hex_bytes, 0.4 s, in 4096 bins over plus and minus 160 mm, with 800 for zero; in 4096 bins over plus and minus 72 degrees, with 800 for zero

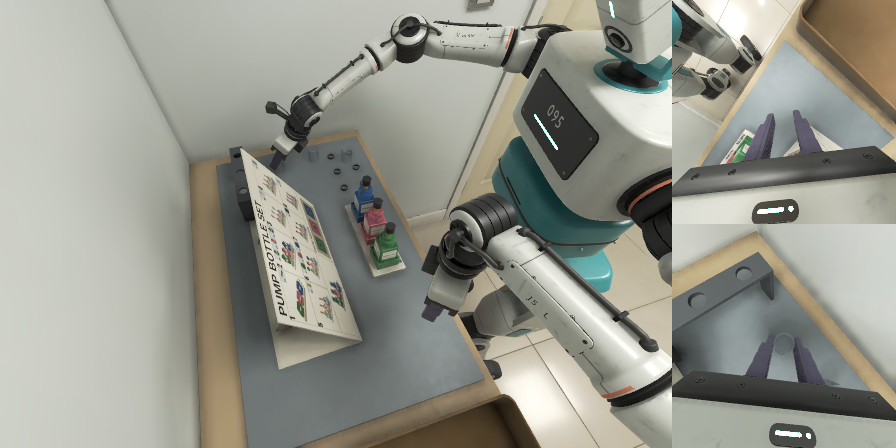R -194 703 766, -44 86 24, 47 0 88, 35. L 175 577 233, 0 100 0, -46 0 -89, 35. Base. Camera 754, -1 81 59, 100 1 0

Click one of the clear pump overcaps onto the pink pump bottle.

7967754B08388037A1C6C800800800800800800BAB800800800
